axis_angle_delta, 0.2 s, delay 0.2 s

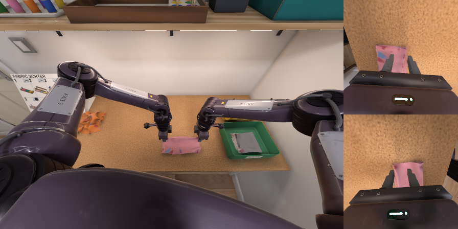R 467 -67 67, -1 0 -100, -97 -25 2, 36. L 413 142 67, -2 0 -100, 97 25 -2, 38. Base. Camera 128 19 728, 57 15 -81, 26 -97 0

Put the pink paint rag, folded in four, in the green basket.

right position: -1.6 0.2 0.5; rotation: 0.21 -0.01 -0.98 7.3; gripper: 3.9
left position: 0.7 -0.2 0.5; rotation: -0.20 -0.03 -0.98 7.2
base: 0.0 0.0 0.0
